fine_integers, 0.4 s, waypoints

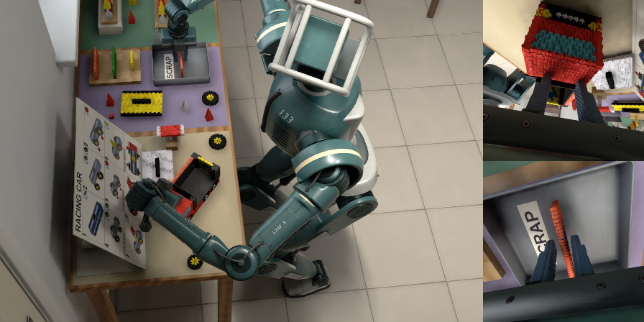R 325 -455 51, 0 0 -100, -99 11 0, 22. L 438 91 104, -40 -40 -82, 71 -70 0, 34. Base. Camera 482 970 1673, -14 -51 -85, -98 22 3
32543,-45452,5101,20915,-23411,-44,2187,43770,9080,10437,25829,10790,-8103,3417,0,0,0

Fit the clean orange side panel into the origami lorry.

34481,-45678,10607,20983,-23479,259,4587,43706,9128,9845,25891,10886,-8123,3422,1,-3,-1
